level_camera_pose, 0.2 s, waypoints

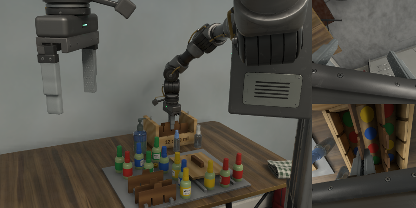R 79 605 1584, 0 100 0, -40 0 91, 4. L -128 141 511, 0 100 0, -23 0 -97, 110. Base. Camera 1441, 0 29 96, 100 0 0
R520651646500600500460500591004 L468535378500600500477500403110 B500500500

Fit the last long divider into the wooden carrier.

R520655646500600500459500591000
